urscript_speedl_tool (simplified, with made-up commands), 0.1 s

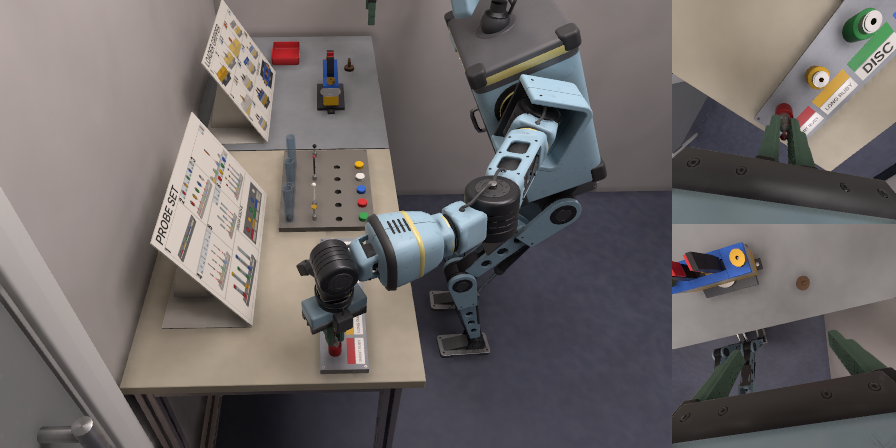R 109 717 1680, 0 100 0, -2 0 100, 110. L -3 883 577, 0 100 0, 90 0 45, 11. Base. Camera 935, 0 70 71, 100 0 0

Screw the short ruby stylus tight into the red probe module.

right: speedl(in_tool([0.000, 0.000, 0.000, 0.00, 0.00, 0.00]), a=5)
right: rq_move(0)
left: speedl(in_tool([0.000, 0.000, 0.000, 0.01, -0.01, 2.19]), a=5)
left: rq_move(238)
set_base([0.000, 0.000, 0.00])
